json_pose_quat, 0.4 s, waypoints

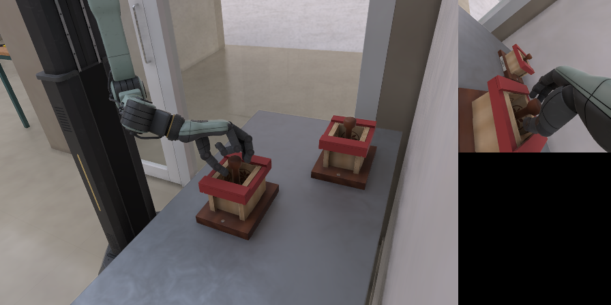R 542 -157 149, 52 0 -86, 64 67 38, 46, tips 19 23 148, 31 89 150, 8 88 150, -13 49 74. Base. Camera 878 -772 635, -41 73 -54, 89 44 -9
{"arm": {"position": [0.542, -0.157, 0.149], "rotation": [0.244, 0.393, 0.880, 0.110], "gripper": 0.046, "thumb": [0.019, 0.023, 0.148], "index": [0.031, 0.089, 0.150], "middle": [0.008, 0.088, 0.150], "ring": [-0.013, 0.049, 0.074]}, "base": [0.000, 0.000, 0.000]}

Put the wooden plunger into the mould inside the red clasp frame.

{"arm": {"position": [0.542, -0.156, 0.168], "gripper": 0.048, "thumb": [0.019, 0.022, 0.148], "middle": [0.008, 0.089, 0.150], "ring": [-0.013, 0.049, 0.079]}}
